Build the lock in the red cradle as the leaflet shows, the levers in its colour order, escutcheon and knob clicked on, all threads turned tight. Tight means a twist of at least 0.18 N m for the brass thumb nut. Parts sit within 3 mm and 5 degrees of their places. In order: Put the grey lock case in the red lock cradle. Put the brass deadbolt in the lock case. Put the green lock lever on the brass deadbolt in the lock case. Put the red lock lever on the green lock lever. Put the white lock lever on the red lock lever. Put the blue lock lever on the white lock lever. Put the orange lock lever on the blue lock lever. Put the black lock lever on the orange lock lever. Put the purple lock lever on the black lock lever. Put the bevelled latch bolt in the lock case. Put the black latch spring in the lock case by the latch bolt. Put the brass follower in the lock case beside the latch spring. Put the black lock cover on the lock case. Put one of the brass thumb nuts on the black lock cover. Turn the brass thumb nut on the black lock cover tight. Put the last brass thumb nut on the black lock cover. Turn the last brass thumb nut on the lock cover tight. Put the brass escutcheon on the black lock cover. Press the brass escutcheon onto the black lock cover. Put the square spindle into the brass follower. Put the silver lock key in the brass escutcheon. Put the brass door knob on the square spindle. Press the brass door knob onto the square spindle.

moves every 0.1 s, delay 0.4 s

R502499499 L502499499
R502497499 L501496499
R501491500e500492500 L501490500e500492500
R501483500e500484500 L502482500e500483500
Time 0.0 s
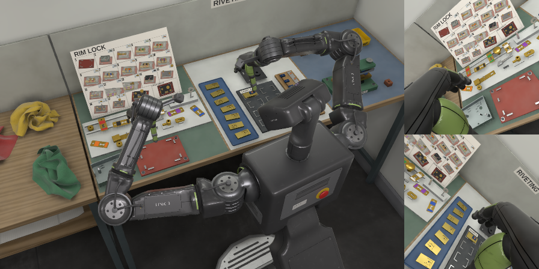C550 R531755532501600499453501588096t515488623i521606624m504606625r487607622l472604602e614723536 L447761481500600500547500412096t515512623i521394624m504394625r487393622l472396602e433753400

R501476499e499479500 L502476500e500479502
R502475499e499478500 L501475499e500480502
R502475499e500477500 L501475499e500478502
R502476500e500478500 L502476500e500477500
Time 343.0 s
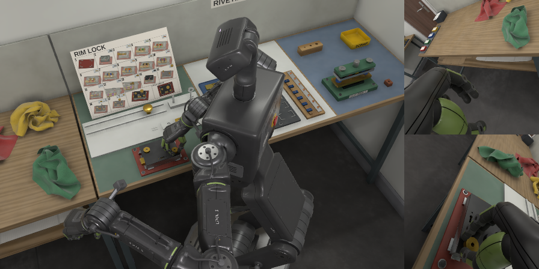C550 R464823504501600499400500496013t517533623i524556625m506564626r490543556l478542551e526798570 L413766387500600500592500461036t515479625i524428626m506428626r490460566l478461560e501731345

hold
hold
Rt496512496i498494497m500488495
Rt499504499i499498499m500496499
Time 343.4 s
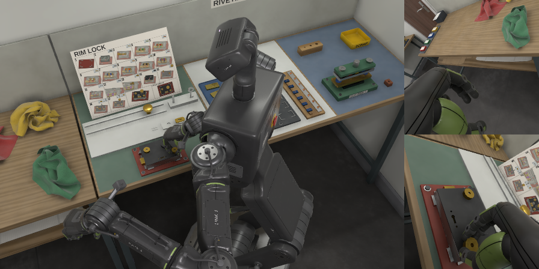C550 R464823504500600499410500544013t518532623i524556625m506563626r490543556l478542551e524806555 L412766387500600500592500461036t515479625i524428626m506428626r490460566l478461560e501731345

R503498505t500499500i500501500m500501500
R503497505501496499500t500497500i500503500m500503500
R503497504501477499500t499495500i500504500m500505500
R503498503501456500500t497490500i499511499m500508499r500500503l500499504e506475549
R502498503501447500500t496490500i499512499m500506499r500499504l500499503
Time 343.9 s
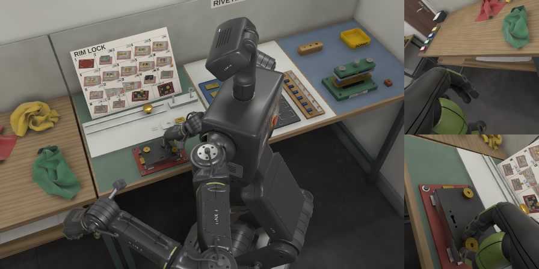C550 R464823505500600499410500544014t519531624i524558625m506564626r490543556l478542551e524806555 L412766387500600500592500461036t515479625i524428626m506428626r490460566l478461560e501731345

R502498502500445500500t497496500i499511499m500503499r500498507l501498506
R501498501500445500500i499504501m500499500r500499504l500500503
R501498501500445500500t500502501i499499501m500499500r500500504l500500503
R500498501499446500500i500497501r500500502l500500502
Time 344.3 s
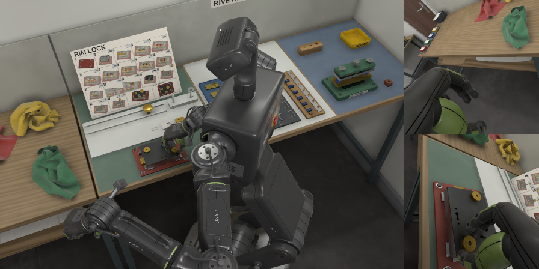C550 R465823506501600500401501512025t518526624i525564625m506569626r490542556l478541551e526801566 L413766388500600500592500461036t515479625i524428626m506428626r490460566l478461560e501731345

R499498501499448501500i500497500r500500502e474462519
R500498502499449501500t500501500r500500502e463457513
R500498502499449500500r500500502l500500501e459464503
R499499502500448500500
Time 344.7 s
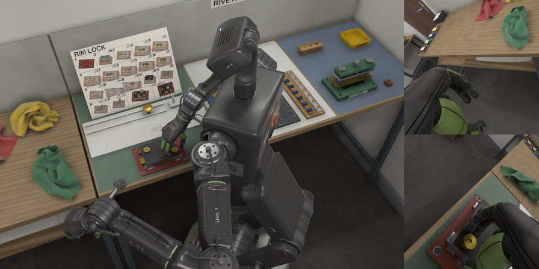C550 R465823506501600501430502429035t515522624i523573625m506571625r490541563l478540557e522779588 L413766388500600500592500461036t515479625i524428626m506428626r490460566l478461560e501731345

R500499501500446500500r500499501
R500499501500445500500
R500499501500445500500l501499501
R500499500500445499500
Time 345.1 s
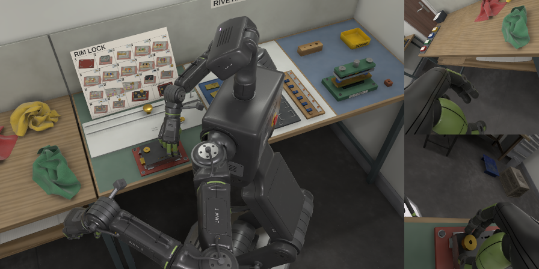C550 R465823506501600501488501401033t515523625i524571625m506571625r490541565l478540558e510767590 L413766388500600500592500461036t515479625i524428626m506428626r490460566l478461560e501731345

R500499500500445499500e461491466
R501499501501446500500
R500499501501446501500
R500499500501445500500e471483466
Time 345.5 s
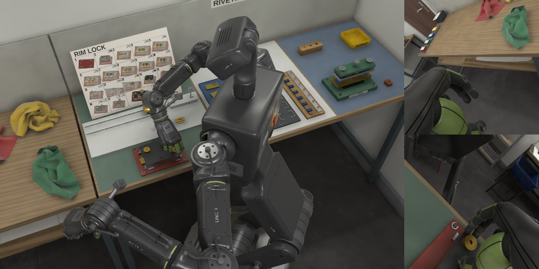C550 R464823507500600500572500431033t516523624i524571625m506571625r490540566l478539559e488765576 L412766388500600500592500461036t515479625i524428626m506428626r490460566l478461560e501731345

R501499499501445500500e472473468
R501499499500446500500e475468470
R501499500500446500500t499501500i500499500m500499500
R501499501500446499500t499505500i500495500m500495500
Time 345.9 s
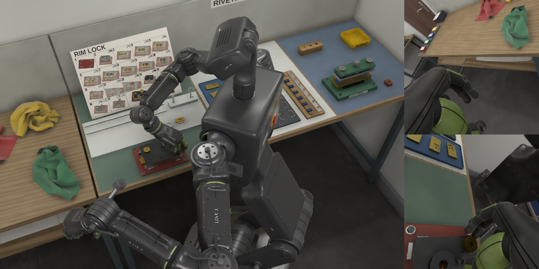C550 R464823506500600500600500496033t516523624i524571625m506571625r490540566l479539560e478762565 L412766388500600500592500461036t515479625i524428626m506428626r490460566l478461560e501731345

R502499500500446499500e494494487
R502500500501461500500t500505500i500495500m500495500
R502501500500484500500t500499500i500495500m500495500
R501500500500497500500t500499500i500495500m500495500
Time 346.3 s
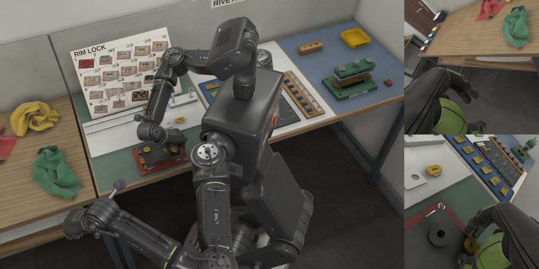C550 R463823506500600500570500571033t515523624i524571625m506571625r490540566l479539560e468750552 L412766387500600500592500461036t515479625i524428626m506428626r490460566l478461560e501731345

Ri500495500m500495500
R501500500500514500500i500495500m501500500
R501500501500537501500i500495500
R500500501499551501500t500503499i500499499m500498499
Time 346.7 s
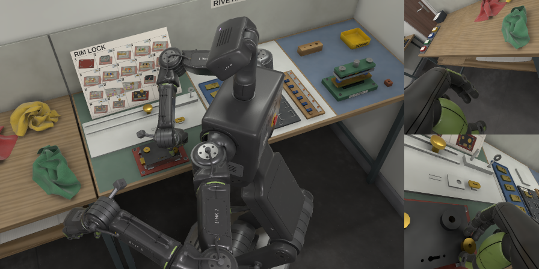C550 R464823506500600500521500598023t515527625i524565625m506565625r490540566l479539560e467748549 L413766388500600500592500461036t515479625i524428626m506428626r490460566l478461560e501731345

R501500501499554500500t501511497i499496498m499493497r500500498l500500499
R502499501499554500500t502519495i498493497m499489496r500500497l500500497
R502499501500554501500t502521494i498491497m499487495r500500497l501500497
R501499500500554501500t502519494i498491497r500500497e518509527
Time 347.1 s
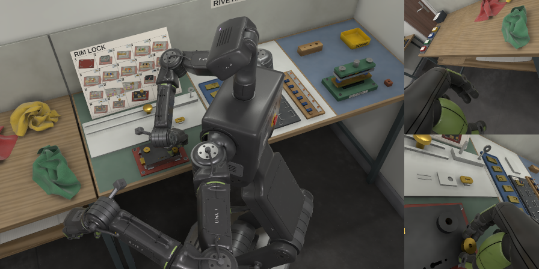C550 R464823506500600501554500584021t515526625i524559626m507564626r490540566l479539560e469753552 L413766388500600500592500461036t515479625i524428626m506428626r490460566l478461560e501731345

R501499500500554501500r500500497l501501497
R501499501500554501500t501517494i498490496m500486494r500500497
R501499501499554501500r500500497e532507536
R501499501499554501500r500500497l500500498
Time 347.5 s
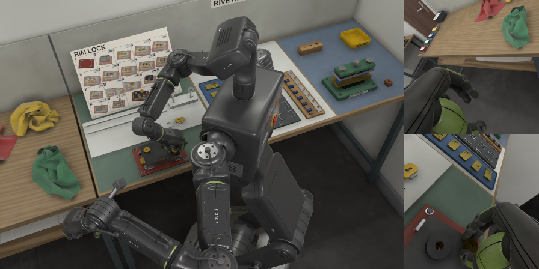C550 R464823506500600500596500527015t515531624i524558625m506564626r490540564l479539557e474758559 L412766388500600500592500461036t515479625i524428626m506428626r490460566l478461560e501731345

R500499502500554501500
R500499502500554501500r500501497l500500498e539500531
R500499502500555502500
R500499502501554502500
